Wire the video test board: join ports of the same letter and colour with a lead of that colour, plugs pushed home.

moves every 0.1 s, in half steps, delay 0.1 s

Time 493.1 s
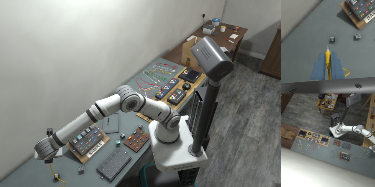C542 R381708379461586533591531528009e482646409

R501402497485496512500
R506410504486496509500
R515426518489496504500
R526442531492498501500
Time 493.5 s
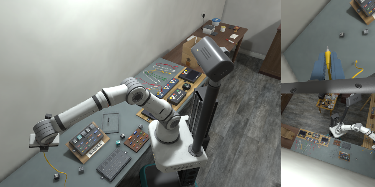C542 R383689380454586523588539527009e488640414

R540460551495500498500
R550476567495500493500
R557486577497502491500
R560492580497504493500
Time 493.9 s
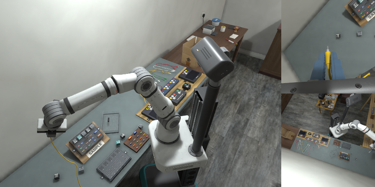C542 R393682393457588520589537526009e500632424

R562494581498506494500
R562494581496508495500
R561496584495508498500
R560496582496508500500
